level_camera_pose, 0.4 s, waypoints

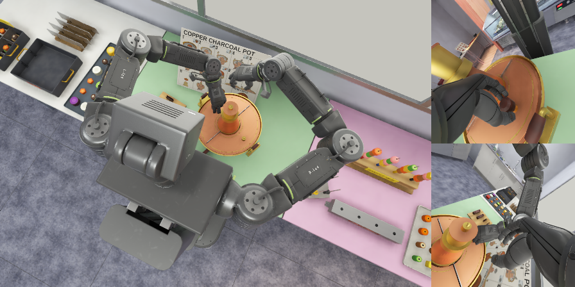R 89 851 450, -2 100 4, -93 -3 35, 30, tips 13 18 105, 20 61 105, 6 60 105, -9 34 55, -18 33 50. L -7 1037 451, 0 100 1, -30 -1 96, 32, tips 13 -16 105, 20 -61 105, 5 -62 106, -8 -34 51, -18 -33 46. Base. Camera 1228, 0 96 26, 100 0 0
R522713362498600504407497535030t500500500i500500500m500500500r500500500l500500500 L498759363500600501470499596032t500500500i500500500m500500500r500500500l500500500 B500500500

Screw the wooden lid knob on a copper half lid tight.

Rt500499500r500500501 L498759363501600500429501570031t500499500r500500503l500500502
